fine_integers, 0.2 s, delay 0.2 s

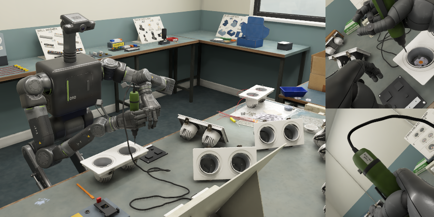R 535 51 1031, 28 95 15, 89 -31 32, 18, tips 17 24 124, 15 69 125, 6 44 79, -10 40 75, -22 37 72. L 457 121 920, -3 -9 -100, -97 26 0, 57, tips 15 -10 125, 23 -82 125, 6 -83 125, -10 -40 66, -21 -39 60. Base. Camera 1492 -877 1572, -63 68 -37, 73 69 1
53485,5116,103130,-11732,-12191,-17438,1769,1728,2382,12429,1497,6857,12540,592,4444,7859,-988,3965,7544,-2162,3702,7206,45659,12100,91973,18702,-24310,819,5726,1518,-1018,12453,2320,-8236,12547,617,-8252,12514,-991,-4021,6599,-2114,-3868,5987,0,0,0

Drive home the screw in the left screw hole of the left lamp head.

53472,5149,103199,-11797,-12261,-17387,208,1635,4246,12125,1470,6891,12542,671,4314,5924,-909,4037,5411,-2084,3878,5032,45641,12123,91982,18701,-24309,823,5753,1509,-1030,12454,2317,-8254,12547,611,-8229,12508,-1000,-4030,6596,-2069,-3859,6033,-2,12,0
